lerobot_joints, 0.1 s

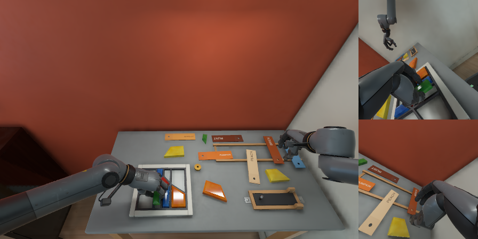R joints 85 100 -124 122 27 -33 92, 520 -380 154, 0 0 -100, 98 -18 0, 37, tips 17 20 123, 26 73 124, 6 73 124, -13 40 67. L joints 10 64 -45 127 82 -42 -47, 372 103 52, 2 -19 -98, -7 98 -19, 18, tips 17 -30 123, 25 -64 125, 6 -64 125, -13 -42 56. Torso joints 724. Base. Camera 132 4 682, 71 4 -70, 5 -100 0
{"right_j1.pos": 84.7, "right_j2.pos": 99.5, "right_j3.pos": -123.6, "right_j4.pos": 122.2, "right_j5.pos": 26.6, "right_j6.pos": -32.6, "right_j7.pos": 91.9, "right_grip.pos": 38, "right_thumb_x.pos": 16.5, "right_thumb_y.pos": 19.9, "right_thumb_z.pos": 123.4, "right_index_x.pos": 25.9, "right_index_y.pos": 72.8, "right_index_z.pos": 124.2, "right_middle_x.pos": 5.6, "right_middle_y.pos": 73.3, "right_middle_z.pos": 124.4, "right_ring_x.pos": -13.1, "right_ring_y.pos": 40.5, "right_ring_z.pos": 66.8, "left_j1.pos": 10.2, "left_j2.pos": 64.3, "left_j3.pos": -45.2, "left_j4.pos": 126.8, "left_j5.pos": 82.3, "left_j6.pos": -42.3, "left_j7.pos": -47.1, "left_grip.pos": 18, "left_thumb_x.pos": 16.6, "left_thumb_y.pos": -29.5, "left_thumb_z.pos": 123.4, "left_index_x.pos": 25.0, "left_index_y.pos": -63.8, "left_index_z.pos": 124.5, "left_middle_x.pos": 5.6, "left_middle_y.pos": -63.6, "left_middle_z.pos": 124.8, "left_ring_x.pos": -13.5, "left_ring_y.pos": -42.2, "left_ring_z.pos": 56.4, "t1.pos": 724.1, "forward.pos": 0.0, "left.pos": 0.0, "turn_left.pos": 0.0}

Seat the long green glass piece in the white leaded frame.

{"right_j1.pos": 84.7, "right_j2.pos": 99.5, "right_j3.pos": -123.6, "right_j4.pos": 122.1, "right_j5.pos": 26.6, "right_j6.pos": -32.6, "right_j7.pos": 91.9, "right_grip.pos": 38, "right_thumb_x.pos": 16.6, "right_thumb_y.pos": 20.0, "right_thumb_z.pos": 123.4, "right_index_x.pos": 26.0, "right_index_y.pos": 72.9, "right_index_z.pos": 124.2, "right_middle_x.pos": 5.6, "right_middle_y.pos": 73.4, "right_middle_z.pos": 124.4, "right_ring_x.pos": -13.1, "right_ring_y.pos": 40.5, "right_ring_z.pos": 66.9, "left_j1.pos": 10.2, "left_j2.pos": 63.7, "left_j3.pos": -46.5, "left_j4.pos": 126.3, "left_j5.pos": 80.5, "left_j6.pos": -42.5, "left_j7.pos": -47.4, "left_grip.pos": 3, "left_thumb_x.pos": 18.2, "left_thumb_y.pos": -44.1, "left_thumb_z.pos": 119.3, "left_index_x.pos": 24.6, "left_index_y.pos": -57.3, "left_index_z.pos": 122.6, "left_middle_x.pos": 5.6, "left_middle_y.pos": -55.9, "left_middle_z.pos": 121.9, "left_ring_x.pos": -13.5, "left_ring_y.pos": -43.2, "left_ring_z.pos": 56.4, "t1.pos": 724.1, "forward.pos": 0.0, "left.pos": 0.0, "turn_left.pos": 0.0}
